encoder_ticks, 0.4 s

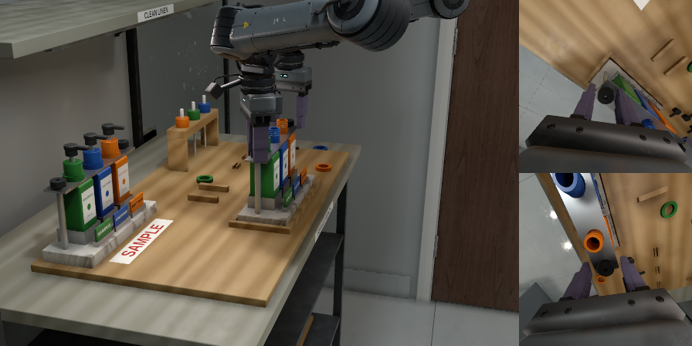R joints -5 0 -35 90 36 -85 96, 342 -67 170, 0 0 -100, 99 -13 0, 52. L joints 8 23 -32 89 -76 -66 -43, 339 169 168, 0 0 -100, 51 -86 0, 37. Torso joints 785. Base. Camera -42 1366 580, 28 -90 -34, -95 -30 0
1989,2044,1655,3068,2457,1085,3139,52,2134,2305,1689,3062,1185,1299,1554,37,785,0,0,2048

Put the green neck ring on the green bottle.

2020,2099,1622,3164,2418,978,3064,52,2083,2248,1790,3064,1191,1231,1749,37,786,0,0,2048
